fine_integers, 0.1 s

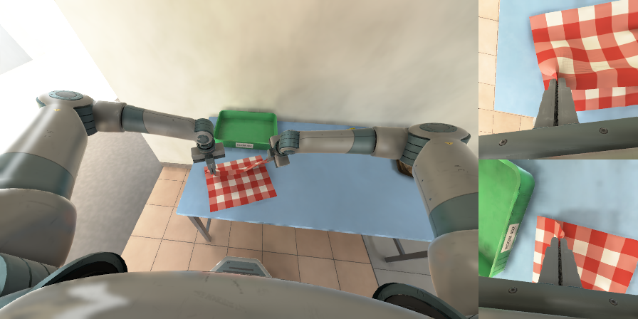R 639 -100 140, 40 14 -90, -85 -30 -43, 2. L 540 170 142, 3 1 -100, 33 -94 0, 2. Base. Head 5 52. Camera 132 7 779, 61 5 -79, 9 -100 0
63929,-10039,13955,-22497,16009,-3605,191,54042,17011,14198,-30939,-5262,-444,240,0,0,0,885,9092

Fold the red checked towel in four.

62020,-10724,12028,-22019,15678,-4023,0,52064,16230,12209,-30869,-5249,-984,0,2,-3,1,893,9089
